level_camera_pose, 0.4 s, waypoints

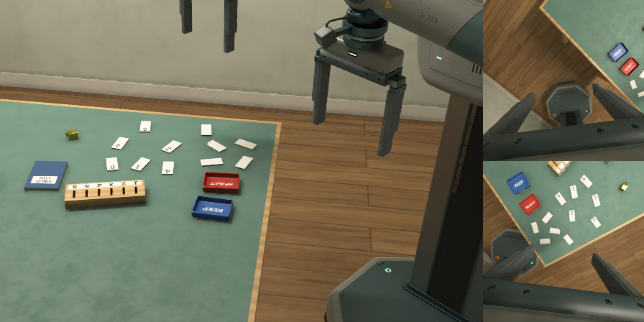R -59 637 1453, 0 100 0, -71 0 70, 128. L 203 609 1008, 0 100 0, -71 0 70, 128. Camera 1706, 2 56 83, 100 -3 0
R485659613500600500429500570128 L551652502500600500429500570128

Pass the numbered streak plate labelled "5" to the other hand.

R482662615500600500425500566083
